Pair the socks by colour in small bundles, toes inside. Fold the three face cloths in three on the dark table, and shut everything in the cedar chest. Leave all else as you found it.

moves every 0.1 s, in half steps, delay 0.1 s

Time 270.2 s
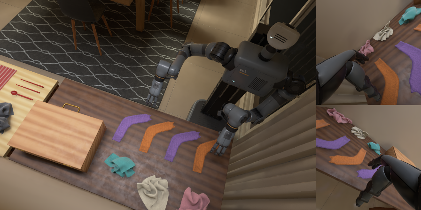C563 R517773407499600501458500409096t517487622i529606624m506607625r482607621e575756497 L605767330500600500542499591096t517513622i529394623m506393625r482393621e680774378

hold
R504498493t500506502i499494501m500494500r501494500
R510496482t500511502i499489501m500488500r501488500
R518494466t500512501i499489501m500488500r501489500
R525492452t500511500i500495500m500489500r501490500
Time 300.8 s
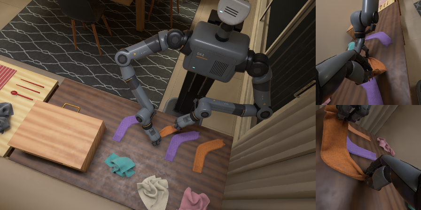C563 R519809348506600493561491422000t518545620i525559624m506559623r486558621e469708431 L557786364500600500595500532000t517455620i525442625m506443624r487449621e669740373

R499500502493500496500m500493497r500498500
R499500502495500497500t503519491i499484494m500493497r500498500
R500502500497500498500m500492497
Ri499483493r500499500
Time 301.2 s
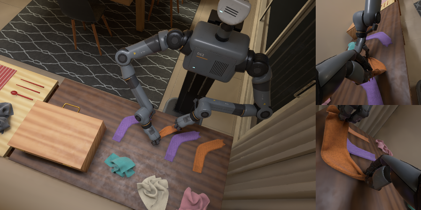C563 R518809348509599488561486422000t518545620i525559624m506559623r487556621e469710434 L557786364500600500595500532000t517455620i525442625m506443624r487449621e669740373

Rt503519491r500498500
Ri499482493m500492497
Rt503520490
R500500500m500491497
Rr500499500
Ri498481492m500491496
Rt503521490
R499494497500498500500
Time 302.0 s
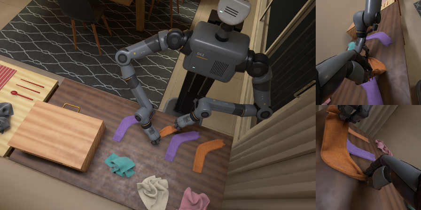C563 R518809348509599488561485422000t517545620i525559624m506557624r487553621e469710434 L557786364500600500595500532000t517455620i525442625m506443624r487449621e669740373

R499482494500496500500 L502498501500498500500
R502464487500490500500t503521489m500491496 L504498501
R506450480502486501500r500499500 L507498500
R509444472502484501500 L511496498
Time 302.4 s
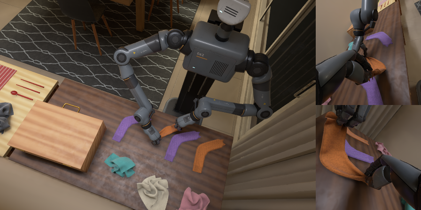C563 R519802345509599489566486426000t517546620i525559625m506558624r487552621e467701428 L557786364500600500595500532000t517455620i525442625m506443624r487449621e670740373

R514444468502482501500 L516496498
R520448463500480500500 L524494497
R530452455500478500500 L532492492
R539456449502478501500e544434409 L541492489
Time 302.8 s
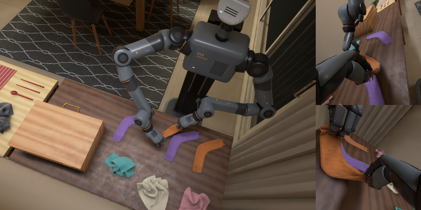C563 R523792339511599490575485435000t517546620i525559625m506558624r487552621e469687415 L561784363500600500595500532000t517455620i525442625m506443624r487449621e673738374

R547458445502478501500 L547494488
R553466446502478501500 L552494484
R558474450500482500500 L553496483
R559484455500486500500 L553498483
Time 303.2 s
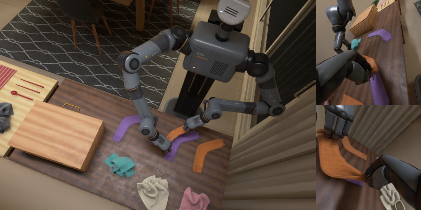C563 R533784327511599493584486448000t517546620i525559625m506557624r487552621e479675397 L572783360500600500595500532000t517455620i525442625m506443624r487449621e683732375

R559492463500490500500 L553500483
R561498467500492500500 L555502479
R563500468498492499500 L556504478
R563502468498494499500 L559506477
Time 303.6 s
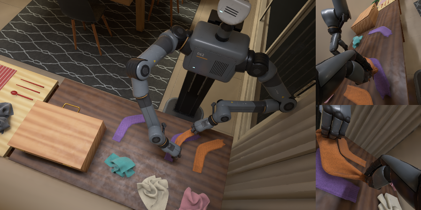C563 R547783319512599494588486455000t517546620i525559625m506557624r487552621e490674386 L583783356500600500595500532000t517455620i525442625m506443624r487449621e693722377

R561504467500494500500 L560508475
R564506466500494500500 L563512475
R566508467 L566514474
R566512467498496499500 L568514471
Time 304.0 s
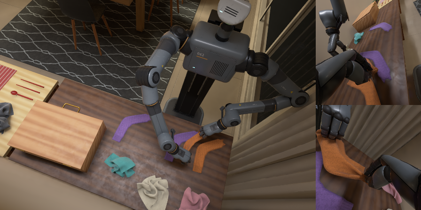C563 R562784311513599495590486459000t517546620i525559625m506557624r487552621e504678377 L599785350500600500595500532000t517455620i525442625m506443624r487449621e703707379

R567514465497496501500 L571516470
R566518467 L568518471
R558520471500498500500 L562518472
R546518478 L551514479
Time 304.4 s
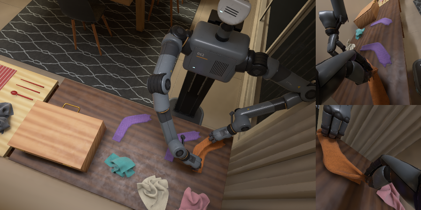C563 R576788305513599495591487461000t517546620i525559625m506557624r487552621e518685372 L613789344500600500595500532000t517455620i524442625m506443624r487449621e706694380

R533512484 L534510485
R518508491 L520506492
hold
hold
